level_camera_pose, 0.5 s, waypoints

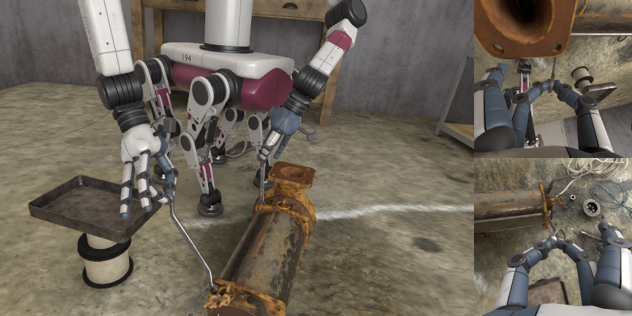R -116 326 515, 47 78 -41, -46 -18 -87, 0, tips 0 -6 143, 23 78 145, 0 5 146, -23 89 140. L 105 345 793, -41 91 -4, -35 -20 -92, 0, tips 0 6 144, 23 -78 145, 0 -7 147, -23 -78 145. Camera 660, 3 41 91, 100 -7 0
R471582379547578459454482413000t500500500i500500500m500500500r500500500 L526586448459591496465480408000t500500500i500500500m500500500r500500500

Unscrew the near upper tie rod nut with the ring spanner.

R465585382547579460454483413000t500526483m500459467 L531586446461592495465480408000t500473482m500542465
